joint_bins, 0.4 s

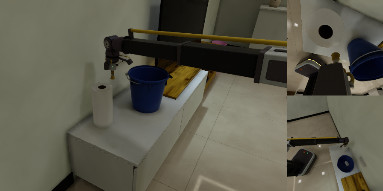R joints 62 82 258 276 0 -82 -44, 517 -891 275, 0 0 -100, -31 -95 0, 40. Torso joints 492. Camera 802 162 793, -36 -79 -49, -92 38 6

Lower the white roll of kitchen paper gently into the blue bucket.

127 128 128 128 128 128 129 255 128
